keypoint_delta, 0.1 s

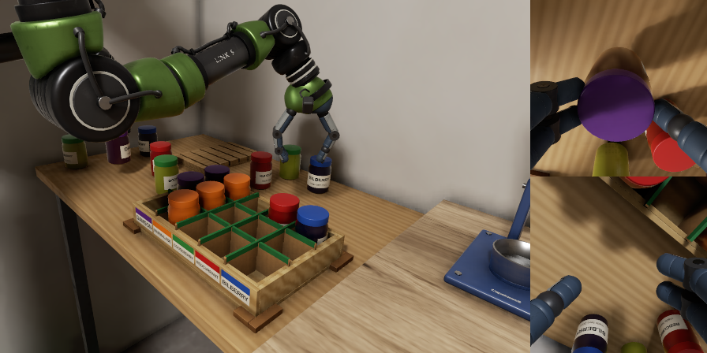R 87 226 681, 0 100 0, -100 0 3, 56, tips 0 -37 145, 12 36 147, -12 36 147. L -368 252 888, 0 100 1, 53 0 85, 46, tips 0 31 144, 12 -32 146, -12 -32 146. Base. Camera 380, 2 38 93, 100 -5 0

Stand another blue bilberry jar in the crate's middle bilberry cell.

R526499565504499486498500514t500500500i500500500m500500500 L537469448500499482502499517t500472491i500524493m500524494 B500500500
